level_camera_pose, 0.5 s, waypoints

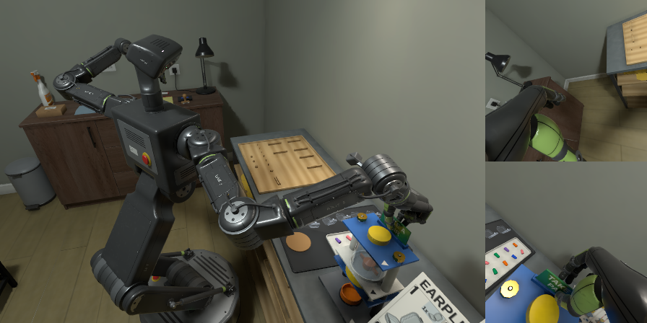R 370 513 494, 7 100 2, 93 -7 36, 19, tips 15 30 124, 23 63 125, 6 64 125, -10 40 62, -21 39 56. L -458 430 1394, 0 100 0, -67 0 -74, 96, tips 15 12 123, 21 -106 124, 4 -106 125, -13 -107 122, -28 -104 102. Base. Camera 815, -1 55 84, 100 3 0
R592628374507600502593493536019t500500500i500500500m500500500r500500500l500500500 L385607599500600500433500426096t500500500i500500500m500500500r500500500l500500500 B500500500

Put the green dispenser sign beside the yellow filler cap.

R592625374507600502593493536018i501500500r500500503l500500502 L385608599500600500433500426096
